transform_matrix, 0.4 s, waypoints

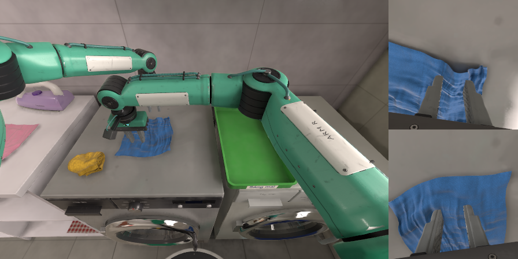R 523 211 74, 10 0 -100, -3 100 0, 28. L 702 180 76, -4 -1 -100, 15 -99 0, 28. Base. Head 0 45. Camera 138 2 510, 71 0 -71, 0 -100 0
right matrix: -0.995 -0.033 0.097 0.523 -0.033 0.999 0.002 0.211 -0.097 -0.001 -0.995 0.074; gripper: 0.028
left matrix: 0.988 0.151 -0.040 0.702 0.150 -0.989 -0.011 0.180 -0.041 0.004 -0.999 0.076; gripper: 0.028
base: 0.000 0.000 0.000
head: -0.001 0.784

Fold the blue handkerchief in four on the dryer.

right matrix: -0.998 -0.026 0.063 0.511 -0.027 1.000 0.000 0.202 -0.063 -0.001 -0.998 0.072
left matrix: 0.998 0.038 -0.054 0.697 0.037 -0.999 -0.006 0.201 -0.055 0.003 -0.999 0.074
